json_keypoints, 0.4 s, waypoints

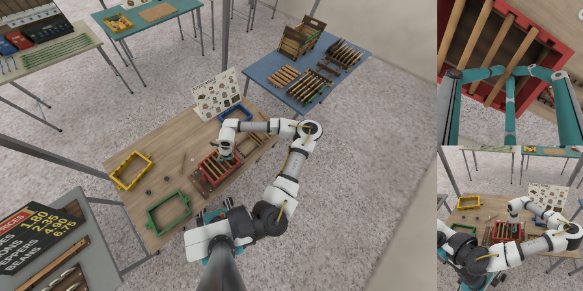R 427 -149 129, 1 1 -100, 46 -89 0, 11, tips 0 -16 199, 9 5 198, -8 5 199. Base. Camera 95 -24 1054, 42 -11 -90, -26 -97 0
{"arm": {"points": [426.5, -150.0, 248.9, 420.4, -135.5, 129.0, 434.6, -162.9, 128.9], "thumb": [0.0, -16.1, 199.4], "index": [9.0, 5.5, 198.4], "middle": [-7.5, 4.7, 199.2]}, "base": [0.0, 0.0, 0.000]}

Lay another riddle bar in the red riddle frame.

{"arm": {"points": [426.9, -148.5, 238.7, 423.2, -139.7, 118.7, 432.3, -157.6, 118.8], "thumb": [0.0, -11.4, 198.2], "index": [8.4, 3.7, 198.2], "middle": [-5.0, 1.9, 197.9]}, "base": [0.1, 0.0, 0.000]}
